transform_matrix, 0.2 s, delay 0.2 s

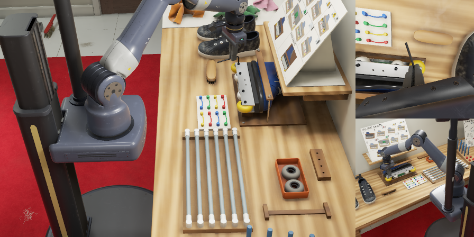R 508 354 123, -1 0 -100, -39 92 0, 4. Base. Camera 326 -1271 1144, -2 78 -63, 100 0 -4
matrix: -0.922 -0.387 -0.010 0.508 -0.387 0.922 0.000 0.354 0.009 0.004 -1.000 0.123; gripper: 0.004
base: 0.000 0.000 0.000

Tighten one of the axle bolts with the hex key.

matrix: -0.987 -0.157 -0.026 0.506 -0.157 0.988 -0.001 0.360 0.026 0.003 -1.000 0.121; gripper: 0.000
